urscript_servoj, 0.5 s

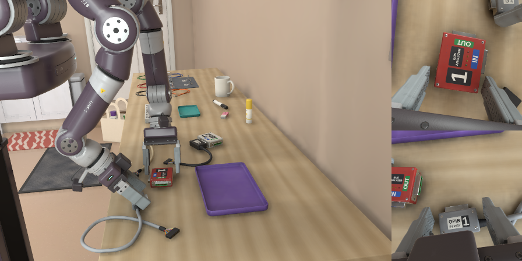R joints 1 61 69 87 -5 -77 -5, 311 -173 26, 64 8 -76, 13 -99 0, 76. L joints -22 63 39 74 -81 -24 -172, 370 -36 22, -4 -42 -91, -99 10 0, 78. Torso joints 863. Camera 366 -1003 491, 10 93 -34, 99 -12 -4
servoj([0.0126, 1.0649, 1.2020, 1.5101, -0.0889, -1.3404, -0.0881]) # right
rq_move(49) # right
servoj([-0.3895, 1.0945, 0.6823, 1.2966, -1.4163, -0.4227, -2.9966]) # left
rq_move(43) # left
set_torso([0.863])

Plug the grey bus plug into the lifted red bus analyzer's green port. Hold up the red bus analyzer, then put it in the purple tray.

servoj([0.0077, 1.0507, 1.2032, 1.5237, -0.0852, -1.3404, -0.0852]) # right
servoj([-0.3895, 1.0392, 0.8060, 1.1966, -1.4859, -0.4178, -2.9202]) # left
set_torso([0.860])
